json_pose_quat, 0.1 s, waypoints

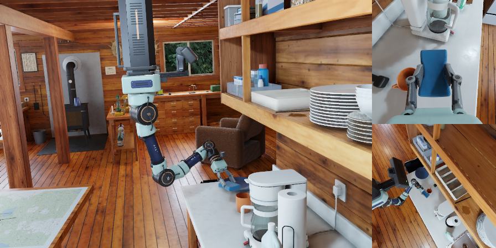R 413 -30 1076, 27 -73 -63, -94 -35 0, 48. Base. Camera -38 -1784 1751, 13 97 -19, 99 -15 -5
{"arm": {"position": [0.413, -0.030, 1.076], "rotation": [0.248, 0.740, -0.516, 0.353], "gripper": 0.048}, "base": [0.000, 0.000, 0.000]}

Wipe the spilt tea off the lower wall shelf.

{"arm": {"position": [0.410, -0.030, 1.075], "rotation": [0.245, 0.741, -0.517, 0.352]}, "base": [-0.002, 0.000, 0.000]}
